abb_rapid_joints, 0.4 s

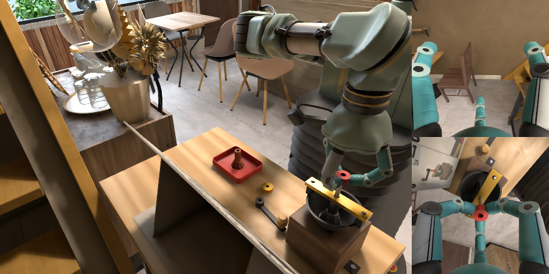R joints 107 -11 -83 73 -116 121 42, 427 156 188, 0 0 -100, -100 -4 0, 18, tips 0 -17 132, 15 8 132, -14 8 132. L joints -17 71 72 135 -141 83 -55, 399 508 381, 99 14 -7, 15 -89 43, 142, tips 0 82 147, 71 -41 147, -71 -41 147. Torso joints 244. Base. Camera 802 324 540, -43 -70 -57, -82 56 -7
T_ROB_R: MoveAbsJ [107.4,-10.6,-83.0,73.3,-116.2,121.1,42.4], vmax, fine, tool0;
T_ROB_R: g_MoveTo 17.9;
T_ROB_R: Set_thumb [0.0,-17.2,131.8];
T_ROB_R: Set_index [15.1,8.3,131.8];
T_ROB_R: Set_middle [-14.4,8.0,132.1];
T_ROB_L: MoveAbsJ [-17.1,71.2,71.7,134.9,-140.7,82.5,-55.0], vmax, fine, tool0;
T_ROB_L: g_MoveTo 142.1;
T_ROB_L: Set_thumb [0.0,82.0,146.6];
T_ROB_L: Set_index [71.1,-41.0,146.5];
T_ROB_L: Set_middle [-71.1,-41.0,146.5];
Set_torso [244.0];
Set_base [0.0,0.0,0.0];

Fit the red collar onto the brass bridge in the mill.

T_ROB_R: MoveAbsJ [103.4,-10.2,-84.2,76.2,-117.9,118.1,45.8], vmax, fine, tool0;
T_ROB_R: g_MoveTo 3.2;
T_ROB_R: Set_thumb [0.0,-10.6,128.4];
T_ROB_R: Set_index [5.8,2.9,125.6];
T_ROB_R: Set_middle [-4.3,2.8,126.0];
Set_base [0.0,0.1,0.0];
